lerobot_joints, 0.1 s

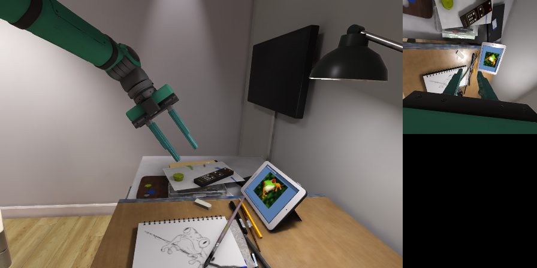R joints -16 96 -109 97 -127 66 -12, 508 608 171, 51 35 -78, 48 64 60, 45. Camera 907 259 366, -67 69 -27, 70 71 5
{"j1.pos": -16.4, "j2.pos": 96.4, "j3.pos": -109.4, "j4.pos": 97.1, "j5.pos": -127.0, "j6.pos": 66.4, "j7.pos": -12.1, "grip.pos": 35}

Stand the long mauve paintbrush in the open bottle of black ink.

{"j1.pos": -13.9, "j2.pos": 92.6, "j3.pos": -107.1, "j4.pos": 88.5, "j5.pos": -122.2, "j6.pos": 59.1, "j7.pos": -16.5, "grip.pos": 29}
